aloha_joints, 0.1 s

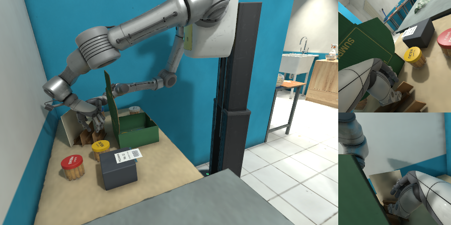R joints 16 14 -35 89 36 -27 45, 634 20 100, 6 82 -57, 99 1 11, 25, tips 15 30 134, 25 71 136, 6 71 135, -11 72 131. L joints 65 26 -81 62 108 -93 -145, 582 131 84, -4 -17 -99, 99 -13 -2, 25, tips 15 -30 134, 25 -71 136, 6 -72 135, -11 -72 131. Torso joints 867. Base. Camera 270 896 467, -5 -92 -38, -100 7 -2
[1.136, 0.451, -1.420, 1.088, 1.891, -1.627, -2.530, 0.24, 0.015, -0.030, 0.134, 0.025, -0.071, 0.136, 0.006, -0.072, 0.135, -0.011, -0.072, 0.131, 0.279, 0.238, -0.610, 1.548, 0.620, -0.470, 0.791, 0.24, 0.015, 0.030, 0.134, 0.025, 0.071, 0.136, 0.006, 0.071, 0.135, -0.011, 0.072, 0.131, 0.867, 0.000, 0.000, 0.000]

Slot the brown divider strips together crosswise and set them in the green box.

[1.119, 0.426, -1.422, 1.043, 1.873, -1.620, -2.555, 0.25, 0.015, -0.030, 0.134, 0.025, -0.071, 0.136, 0.006, -0.072, 0.135, -0.011, -0.072, 0.131, 0.285, 0.238, -0.626, 1.500, 0.647, -0.425, 0.764, 0.25, 0.015, 0.029, 0.134, 0.025, 0.071, 0.136, 0.006, 0.071, 0.135, -0.011, 0.072, 0.131, 0.867, 0.000, 0.000, 0.000]
